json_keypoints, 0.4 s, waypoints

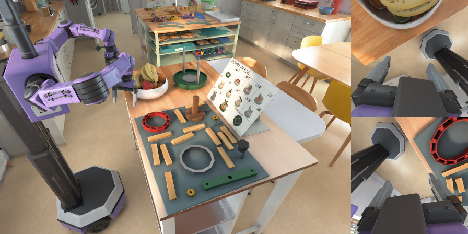R 390 -195 1075, -21 -8 -97, 83 -53 -14, 94. L 441 215 1081, 0 0 -100, -74 -67 0, 94. Base. Camera 242 -1081 1674, 35 69 -64, 89 -46 -1
{"right": {"points": [415.5, -185.2, 1191.8, 342.1, -164.1, 1083.0, 437.2, -224.9, 1066.9]}, "left": {"points": [441.5, 215.0, 1201.5, 399.1, 177.2, 1081.4, 483.7, 253.6, 1081.6]}, "base": [0.0, 0.0, 0.000]}

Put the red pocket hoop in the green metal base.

{"right": {"points": [440.2, -215.2, 1221.0, 397.3, -177.1, 1101.2, 482.0, -253.4, 1100.9]}, "left": {"points": [441.5, 214.9, 1201.2, 399.0, 177.2, 1081.2, 483.6, 253.6, 1081.3]}}
